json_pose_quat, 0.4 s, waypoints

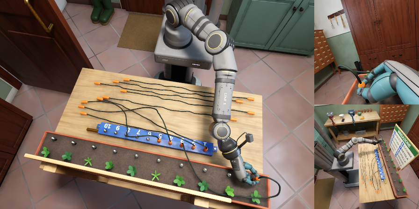R 663 380 128, 10 86 -49, 99 -10 2, 1, tips 14 31 104, 14 51 105, 5 38 53. Base. Camera 780 77 892, -40 -12 -91, -20 98 -4
{"arm": {"position": [0.663, 0.380, 0.128], "rotation": [0.331, -0.638, -0.583, -0.380], "gripper": 0.001, "thumb": [0.014, 0.031, 0.104], "index": [0.014, 0.051, 0.105], "middle": [0.005, 0.038, 0.053]}, "base": [0.000, 0.000, 0.000]}

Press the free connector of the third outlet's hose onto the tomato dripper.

{"arm": {"position": [0.664, 0.381, 0.121], "rotation": [0.343, -0.648, -0.576, -0.361], "gripper": 0.000, "thumb": [0.017, 0.061, 0.088], "index": [0.019, 0.022, 0.089], "middle": [0.005, 0.038, 0.052]}}
